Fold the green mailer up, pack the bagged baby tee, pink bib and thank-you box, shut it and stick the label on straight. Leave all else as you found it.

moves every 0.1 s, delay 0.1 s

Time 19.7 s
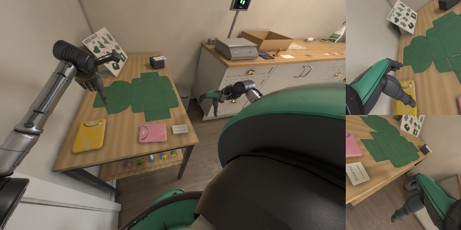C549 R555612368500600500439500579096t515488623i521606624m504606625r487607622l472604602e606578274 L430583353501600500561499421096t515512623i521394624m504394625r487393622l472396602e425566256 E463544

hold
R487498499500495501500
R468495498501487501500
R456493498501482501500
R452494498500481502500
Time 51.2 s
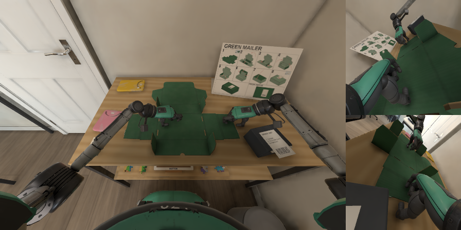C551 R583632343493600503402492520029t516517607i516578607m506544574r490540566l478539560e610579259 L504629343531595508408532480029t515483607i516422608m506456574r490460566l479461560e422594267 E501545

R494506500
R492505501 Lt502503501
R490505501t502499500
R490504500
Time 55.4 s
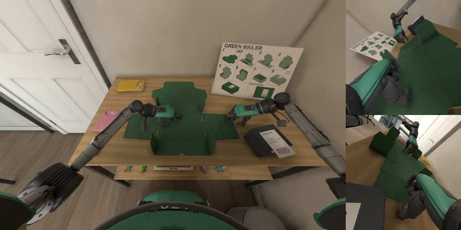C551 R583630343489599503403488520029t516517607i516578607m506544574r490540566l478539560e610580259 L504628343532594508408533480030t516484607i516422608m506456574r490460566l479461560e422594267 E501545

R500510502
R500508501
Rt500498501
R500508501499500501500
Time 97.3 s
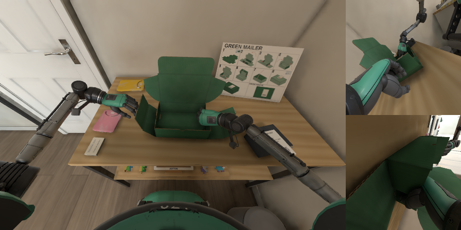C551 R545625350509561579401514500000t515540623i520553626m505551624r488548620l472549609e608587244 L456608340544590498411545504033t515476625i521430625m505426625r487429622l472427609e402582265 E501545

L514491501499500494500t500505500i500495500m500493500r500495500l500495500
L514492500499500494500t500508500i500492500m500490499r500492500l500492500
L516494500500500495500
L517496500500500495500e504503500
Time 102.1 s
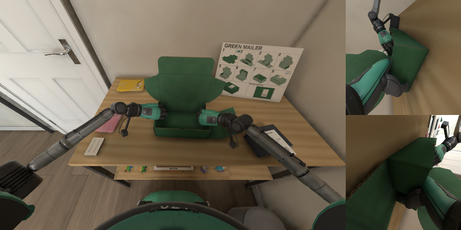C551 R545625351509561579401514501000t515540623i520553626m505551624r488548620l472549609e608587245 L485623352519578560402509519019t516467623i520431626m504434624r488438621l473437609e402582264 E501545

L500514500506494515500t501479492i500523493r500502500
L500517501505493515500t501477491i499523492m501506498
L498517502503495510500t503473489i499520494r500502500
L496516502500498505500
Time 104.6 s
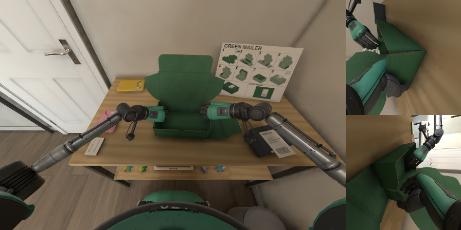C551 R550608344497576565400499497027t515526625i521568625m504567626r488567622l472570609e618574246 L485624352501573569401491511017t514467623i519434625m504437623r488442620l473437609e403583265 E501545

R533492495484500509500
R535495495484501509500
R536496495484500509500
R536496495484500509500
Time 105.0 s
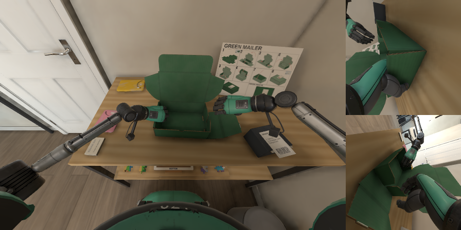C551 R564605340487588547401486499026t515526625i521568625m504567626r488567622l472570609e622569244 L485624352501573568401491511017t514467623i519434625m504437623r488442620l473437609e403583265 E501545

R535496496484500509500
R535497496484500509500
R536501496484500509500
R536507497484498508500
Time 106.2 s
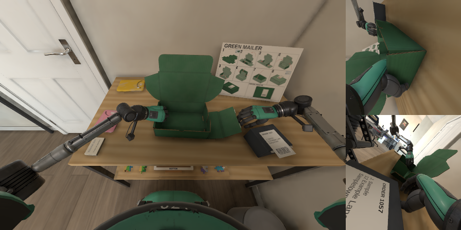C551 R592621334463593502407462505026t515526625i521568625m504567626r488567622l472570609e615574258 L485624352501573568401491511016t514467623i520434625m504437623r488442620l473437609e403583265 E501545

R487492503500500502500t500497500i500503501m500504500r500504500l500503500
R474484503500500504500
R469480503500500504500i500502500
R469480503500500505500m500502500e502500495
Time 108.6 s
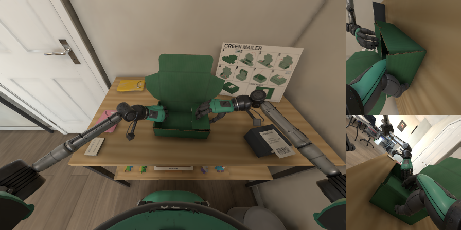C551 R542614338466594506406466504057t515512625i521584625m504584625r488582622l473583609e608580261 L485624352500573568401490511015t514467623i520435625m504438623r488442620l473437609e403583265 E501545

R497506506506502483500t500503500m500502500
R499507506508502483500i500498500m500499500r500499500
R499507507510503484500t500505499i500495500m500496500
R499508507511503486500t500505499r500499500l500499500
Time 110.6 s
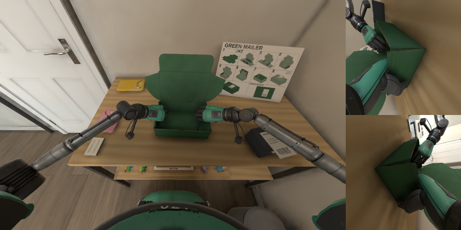C551 R546625348491581558401490499029t516529623i521574625m504571625r488568622l473570609e615576252 L484624352498574567401488510004t516461622i522442624m504442623r488444620l473440609e403583265 E501545

R504500502502495505500t500510498i500491499 Lt503471486i498519493m500505498
R503500502503496501500t500512497m500497500r500499500l500499500 Lt502471486i498520492m500506498l500502500
R503500502503496499500t500513496i500490498 Lr501503499
R503500502503496499500t499515496i500489498m500496500r500498500l500498500
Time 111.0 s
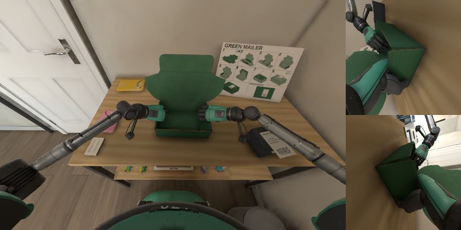C551 R546624348485579559401486493026t517530623i521572625m504569625r488567622l473569609e615576252 L484623351499574567401489510003t516461623i524441625m504443623r488444621l473443609e403583265 E501545

Rt499516495i500488497m500496499
R502501502502498500500t499517495m500496499r500498500l500498500
Rt499518494i499488497m500496499 Li495521491m501506497r500502499
Rt499519494i499488497m500496499
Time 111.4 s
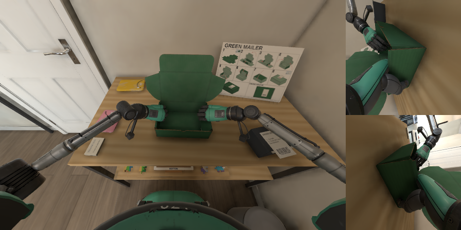C551 R547624349486579560401489491022t517531623i521570625m504567625r488565622l472567609e615576252 L485623351499574567401489511003t517461623i525441625m504443623r488445621l473443609e403583265 E501545

Rt499520493i499487497m500495499r500499500l500499500
Rt499522493i500486497
Rt499523491m500495498r500498500l500498500
Rt499524491i499486496m500495498 Lt500471485
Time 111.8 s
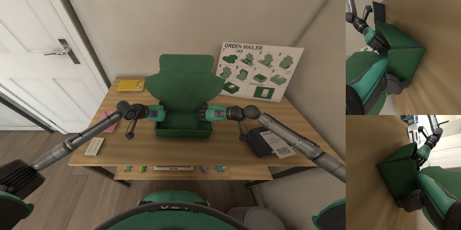C551 R547624349486579560401489491020t517532623i521568625m504565625r488563622l472566609e615576252 L485623351499575567401489511003t516460623i521441625m504443623r488444621l473443609e403583265 E501545

Rt499525490i499485496
Rt499526489
R501500501i499485495m501495498 L499502502
Rt499528488 L499505502
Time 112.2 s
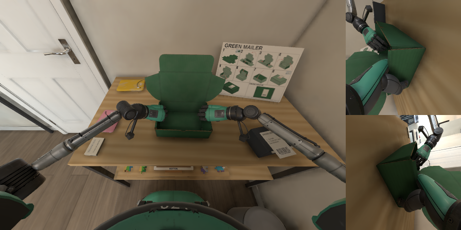C551 R547624349487579560401489492017t517533623i521566625m504564624r488562622l472564609e615576252 L485624351499575567401489511003t516460623i521441625m504443623r488444621l473443609e403583265 E501545

R502499501502497501500i499486496m500496499 L499508502
R502498501501497500500t500529487i500486496 L498512501
R502497501501497500500t500532486i500483495m500493499r500499500l500499500 L498514501
R502497501502497500500t500532485i499482494m500492498r500497500l500497500 Lt504470485i499519492m500505498
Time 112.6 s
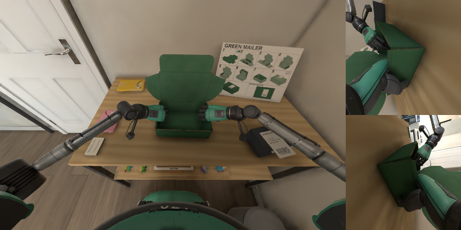C551 R547624349489580559401492492015t517534623i521565625m504563624r488562622l472564609e615575253 L485624352499574567401489510003t515461623i521442625m504443623r488444620l473443609e404583265 E501545

R502497501502497500500t500532485i499482494
R502496501501498500500t500532485i499481494m500492497r500497500l500497500
R502496502501498500500
Ri499482493r500495498
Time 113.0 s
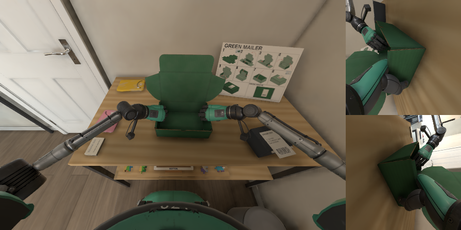C551 R548624349491580559400495492011t517537623i522564625m504562625r488560622l472561609e616574254 L485624352499574567401490510003t515461623i523442625m504443623r488445620l473443609e403583265 E501545

Rt499530485r500494498
hold
hold
R502499502503499498500
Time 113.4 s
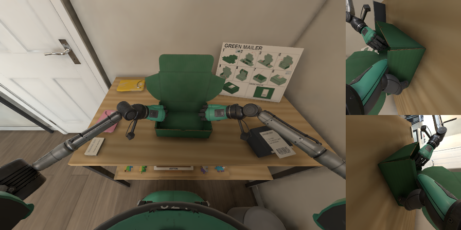C551 R548624349491580559400495491010t517537623i522563625m504561625r487558622l472560609e616574254 L485624352499574567401490510003t515461623i523442625m504443623r488445620l473443609e403583265 E501545

R502500502505501495500
R502501502505502494500t499532484i498481493m501491497l500499500
R501501503505502494500e503495499
R501502503506502494500t499528485r501495498l500498500
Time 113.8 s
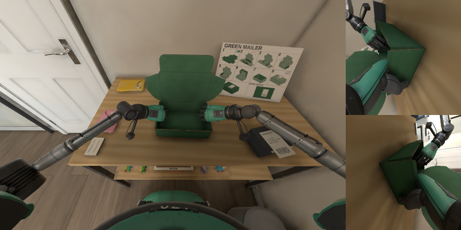C551 R549624349500579562400504495004t517541622i521560624m504559624r487557622l472559609e616573255 L485624352499574567401490510003t515461623i523442625m504443623r488445620l473443609e403583265 E501545

R501502503506502494500m500492497r501495498l500498500
R501502504505501496500i499482493
Rt499528485m500491497
hold
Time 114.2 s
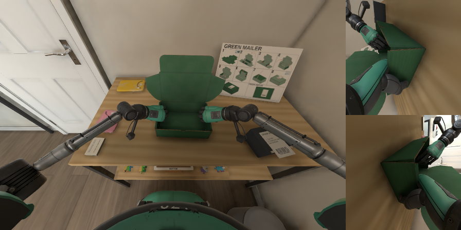C551 R549625349507576564401512497003t517541622i520560625m504559625r488557621l472557609e616573255 L485624352499574567401490510003t515461623i523442625m504443623r488445620l473443609e404583266 E501545

hold
R502506504
R501510504
R501513504
R502516504t499523490i500487496m501495498r500497499 Lt503477489i497515494m500504498
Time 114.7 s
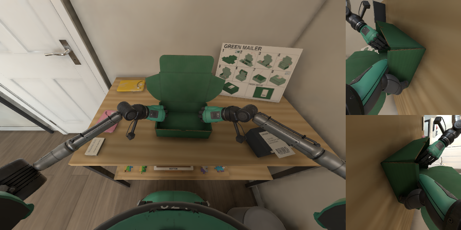C551 R549625350507576565401511498003t516540623i520559624m504558625r488556621l472557609e616574255 L485624353499574567401490510003t515461623i523442625m504443623r488444620l473443609e404583266 E501545

R502517504t499508497i500496499m500498499r500499500 Lt501492497i499505498m500501499r500501500
Rt501500500i500501500m500501500r500501500l500501500 L498514502t500501500i501500500m500499500r500499500l500499500
Rt501500499i500502500m500502500r500502500l500502500 Lt500501500i501499500m500499500l500498500
Rt501500499i500503500m500503500r500503500l500503500 Lt500501500i501498500m500498500r500498500l500497500
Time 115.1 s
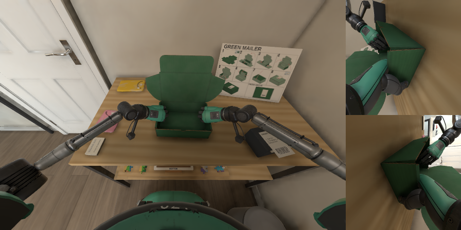C551 R549625350507576564401511498007t516537623i520560625m504558625r488556621l472558609e616574256 L485625352499575566401490510007t515463623i523440626m504442623r488444621l473443609e404583267 E501545

Rt500500499i500503500m500503500r500503500l500503500 L497512502t501501500i500498500m500497500r500497500l500497500
Rt500495500i500506500m500506500r500508500l500507500 Lt501506500i500494500m500494501r500493500l500493500
Rt499490501i500507501m500507501r500509500l500508500 Lt500510500i499492499m500492501r500491501l500491500
Rt499490501i501504501l500508500 Lt500508501i498494500m500495502l500492500
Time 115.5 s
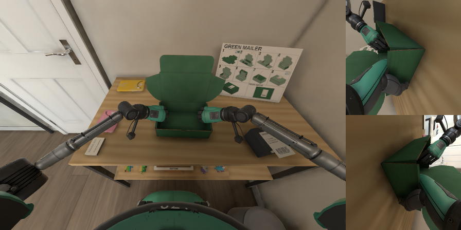C551 R548626350508576564401512499016t516534623i520565625m504564625r488563621l472564609e616574255 L485625352499576565401489510016t516467623i524436626m504437624r488438621l472437609e404583267 E501545

Rt499494501i501501500 Li498498500r500496501l500495500
Lm500499501
R504514503 Lt500501500
L497512502r499499500
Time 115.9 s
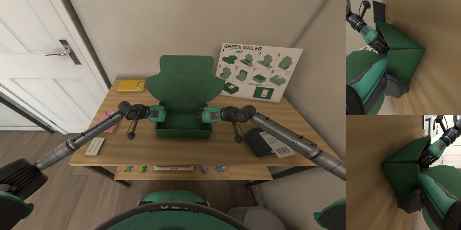C551 R548626350508576564401512499027t515525624i521567625m504567626r488568621l472570609e616574255 L485625352498576565401489510026t515474624i522432625m504433626r488433622l472430609e404583267 E501545

hold
L497513502
R504515503
hold
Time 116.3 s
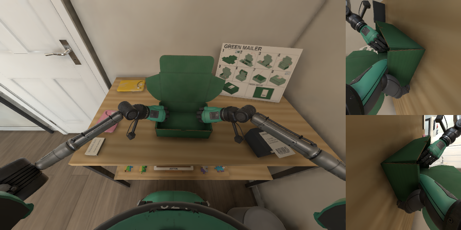C551 R548626350508576564401512499027t515525624i521568625m504567626r488568621l472570609e616574256 L485625352498576565401489510027t515474624i521432625m504433626r487432622l472430609e404583267 E501545

R505515503 L497513503
L497514503
hold
hold
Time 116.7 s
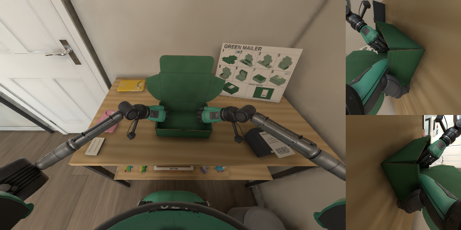C551 R549626350508576564401512499027t515525624i521568625m504567626r488568621l472570609e616575256 L485625352498576565401489510027t515474624i521432625m504433626r487432622l472430609e405584267 E501545

hold
R502496499502499501500t500498500i500502501m500502500r500503500l500502500 L498490497500500499500t500502500i500498500m500498500r500498500l500498500
R500477495499500503500t500495500i500505501m500505500r500506500l500505500 L499468492496499497500t500505500i500495500m500495500r500495500l500495500
R498460493496501506500t500496500 L501449491492497494500
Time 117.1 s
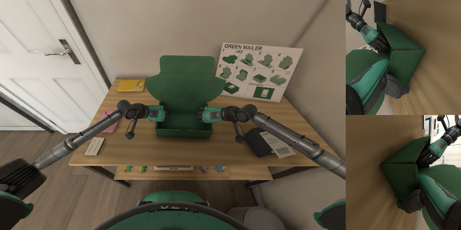C551 R548622347508578562401510499031t515524624i521570626m504570626r488571621l472572609e617572253 L485619349499579562401491509031t515476624i522430625m504430626r487430622l472428609e402581265 E501545

R500455489491503507500t500499500i500501500m500502500r500501500l500502500 L497449489488494492500
R505460489488504507500t500495500i500505500m500505500r500505500l500505500 L482462495489487491500
R511468492486503507500t500491500i500509500m500509500r500509500l500509500 L467479505491481492500
R521480496485501506500l501508500 L456493513493477492500
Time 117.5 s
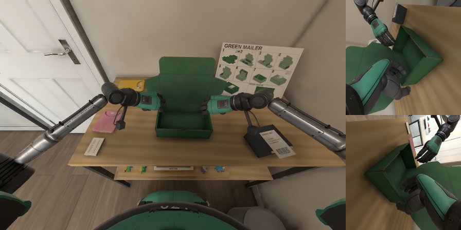C551 R550605344503587548400501504044t515517624i521577626m504577626r488578621l472579610e621565255 L477604347498587549400503492036t515479624i522427625m504428626r487427622l472425609e397576266 E501545

R531489498484500504500 L450499516494474492500
R536493499484499504500 L448501516495473492500
R534494498485498504500 L447500516495472493500
R521497499490499502500 L447501516495472493500
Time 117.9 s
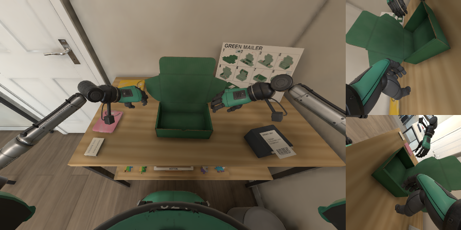C551 R564602342497596528400495503053t515513624i521581626m504581626r488582621l473584610e622562255 L455603354492592539413512453037t515479624i522427625m504428626r487427622l472425609e390572257 E501545

R508499500 L447501516495473493500
L447501516495473493500
L447500516495473494500
L448501516495473494500
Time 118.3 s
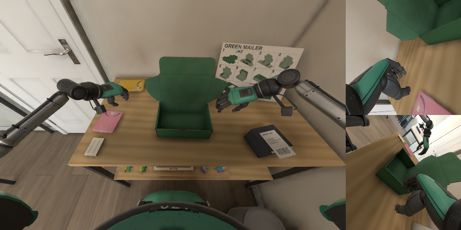C551 R566601341496597524400495504053t515513624i521581626m504581626r488582621l473584610e622562256 L432604360488596527440515421037t515479624i522427625m504428626r487427622l472425609e387570253 E501545

L447501516495473493500
L447501516495473493500
L447500517495473494500
L447500517495473494500
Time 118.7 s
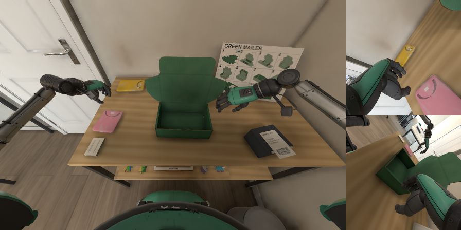C551 R566601341496597524400495504053t515513624i521581626m504581626r488582621l473584610e622562256 L409604367490598515478512403037t515479624i522427625m504428626r487427622l472425609e388570255 E501545

L447500516496472493500
L447501516496472493500
L446501516495473494500
L446501517495473494500
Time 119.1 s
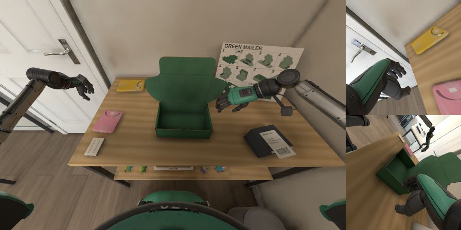C551 R566601341497597524400495504053t515513624i521581626m504581626r488582621l473584610e622562256 L385605373498600505520505402037t515479624i522427625m504428626r487427622l472425609e391570264 E501545

L450501516495475494500
L470500509497484497500
L491499503
hold
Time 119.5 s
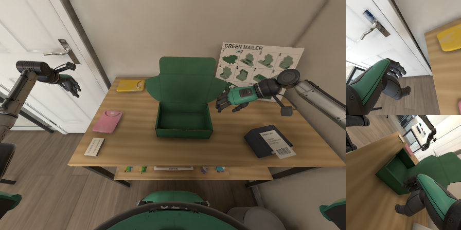C551 R566602341497597524400496504053t515513624i521581626m504581626r488582621l473584610e622562255 L372605377503600500543498410037t515479624i522427625m504428626r487427622l472425609e395567272 E501545

hold
L500500500500500500500
hold
R499500499
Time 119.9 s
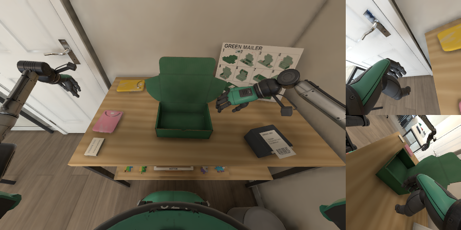C551 R566601341496597524400495504053t515513624i521581626m504581626r488582621l473584610e622562256 L372605377503600500543499410037t515479624i522427625m504428626r487427622l472425609e395567272 E501545

R500499498 L501500500
hold
hold
hold
B500500499
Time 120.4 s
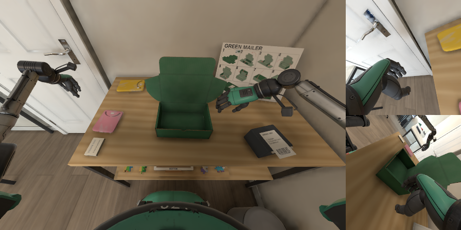C551 R566601341496597524400495504053t515513624i521581626m504581626r488582621l473584610e622561255 L372605378503600500543499410037t515479624i522427625m504428626r487427622l472425609e395567272 E501545

B500502492
B501506478
B501510462
B501513448
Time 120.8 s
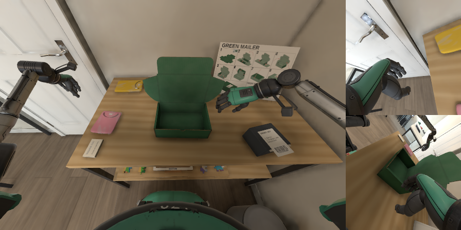C551 R566601341496597524400495504053t515513624i521581626m504581626r488582621l473584610e622561253 L372605378503600500543499410037t515479624i522427625m504428626r487427622l472425609e395567275 E501545

B502515438
B503516432
R500500500 B503517431
B502516434
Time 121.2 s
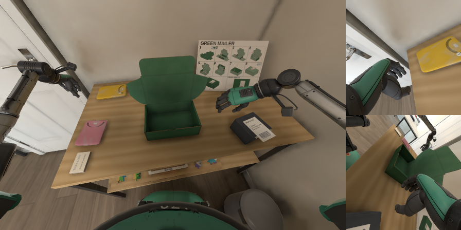C551 R566601341496597524400495504053t515513624i521581626m504581626r488582621l473584610e622561253 L372605378503600500543499410037t515479624i522427625m504428626r487427622l472425609e396567275 E501545

B502514441
B501512451
B501509465
R500500500 B500505481
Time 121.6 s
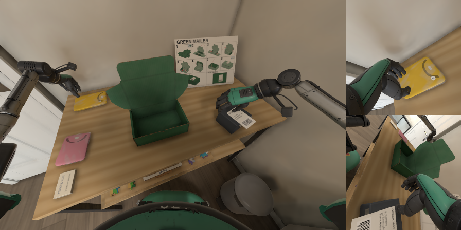C551 R566601341496597524400495504053t515513624i521581626m504581626r488582621l473584610e622561254 L372605377503600500543499410037t515479624i522427625m504428626r487427622l472425609e396567274 E501545

hold
hold
hold
hold
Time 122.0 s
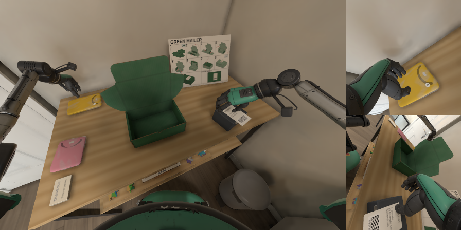C551 R566601341496597524400495504053t515513624i521581626m504581626r488582621l473584610e622561255 L372605378503600500543499410037t515479624i522427625m504428626r487427622l472425609e395567273 E501545

hold
hold
Lt500508502i500490500m500495500r500499500
Lt499527500i499475497m500484499r500487500l499494500
